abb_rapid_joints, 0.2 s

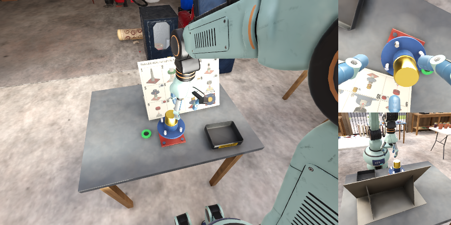R joints -8 4 105 -2 61 -73, 408 57 220, 0 -1 -100, 13 99 -1, 74, tips 0 -47 147, 38 22 147, -38 22 147. Torso joints 228. Base. Camera 50 192 650, 62 -15 -77, -23 -97 0
MoveAbsJ [-8.5,4.1,105.1,-2.3,61.2,-73.0], vmax, fine, tool0;
g_MoveTo 73.8;
Set_thumb [0.0,-47.5,146.8];
Set_index [37.8,21.6,146.9];
Set_middle [-37.8,21.6,146.9];
Set_torso [227.5];
Set_base [0.0,0.0,0.0];

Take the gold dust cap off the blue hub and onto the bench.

MoveAbsJ [-12.2,6.0,103.0,-2.5,61.3,-68.3], vmax, fine, tool0;
g_MoveTo 57.9;
Set_thumb [0.0,-42.5,146.8];
Set_index [36.8,20.6,146.9];
Set_middle [-36.9,20.6,146.9];
Set_base [-0.1,-0.1,0.0];
